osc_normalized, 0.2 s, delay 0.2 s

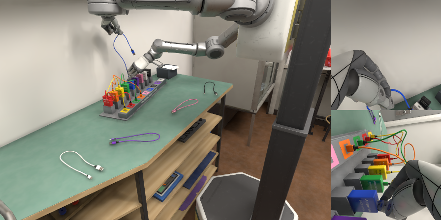R 754 79 941, 64 37 -67, -37 92 15, 0, tips 17 43 134, 18 58 136, 7 48 68, -11 47 60. L 770 97 1193, -6 -58 -82, -100 10 0, 0, tips 19 -47 122, 20 -57 123, 7 -48 68, -11 -47 60. Base. Camera -154 916 1373, 54 -69 -48, -80 -59 -4

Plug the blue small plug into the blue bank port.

[0.001, 0.007, 0.034, -0.011, -0.016, -0.012, 1.00, -0.022, -0.179, 0.091, -0.034, 0.182, 0.107, 0.000, 0.000, 0.000, 0.000, 0.000, 0.000, 0.004, 0.001, -0.003, 0.000, 0.000, 0.000, 1.00, 0.000, 0.000, 0.000, 0.000, 0.000, 0.000, 0.000, 0.000, 0.000, 0.000, 0.000, 0.000, 0.000, 0.000, 0.000]
